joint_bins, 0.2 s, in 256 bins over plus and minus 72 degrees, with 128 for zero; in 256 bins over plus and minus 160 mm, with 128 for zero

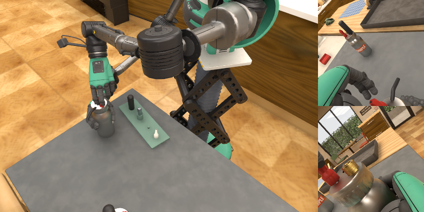R joints 26 -2 -42 57 103 -33 -15, 459 201 91, -29 92 -26, 95 30 1, 49, tips 16 13 123, 21 75 125, 5 78 124, -12 82 121, -27 86 108. L joints 97 35 -108 101 76 -108 155, 452 194 217, 1 -1 -100, 1 -100 1, 28, tips 15 -25 124, 24 -69 125, 6 -69 125, -10 -41 66, -22 -39 60. Torso joints 361. Base. Camera 355 781 794, -12 -66 -74, -98 18 1

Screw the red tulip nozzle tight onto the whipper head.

128 129 127 129 127 128 130 89 128 128 128 128 128 128 128 128 128 128 128 128 128 128 128 132 125 124 123 137 129 136 76 128 128 128 128 128 128 128 128 128 128 128 128 128 128 128 126 128 128 128
